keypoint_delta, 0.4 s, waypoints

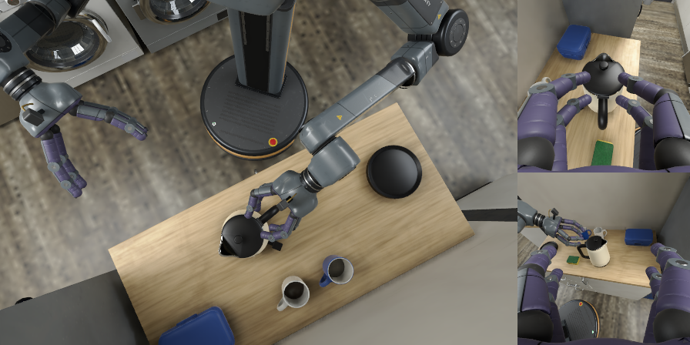R -316 681 121, 60 52 -61, -76 13 -63, 151, tips 22 -87 176, 22 87 176, -22 87 176, -22 -87 176. L 1 883 -5, -60 64 -48, -62 0 78, 44, tips 22 32 176, 22 -31 176, -22 -31 176, -22 32 176. Camera 2023, -1 99 13, 100 1 0

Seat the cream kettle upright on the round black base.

R499500500 L556545544502500497497500504t500500500i500500500m500499500r500500500
